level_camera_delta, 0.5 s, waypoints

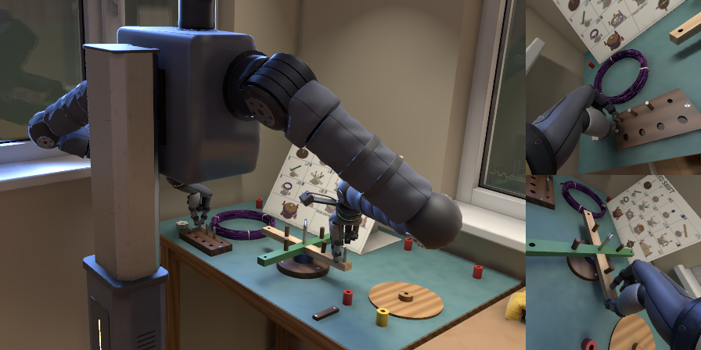R 199 574 1296, 0 100 0, 2 0 100, 10, tips 15 29 124, 15 64 125, 6 43 74, -10 40 66, -21 40 59. L -160 607 1573, 0 100 0, -66 0 -75, 0, tips 15 -37 124, 16 -55 126, 6 -44 68, -10 -40 60, -21 -40 55. Base. Camera 658, 1 28 96, 100 -4 0

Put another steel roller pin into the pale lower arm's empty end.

R500500500500500500501t500500500i500500500m500500499l499500500 L517456493500507500500t501490496i502511495m500499495r499499496l500498496 B500500500
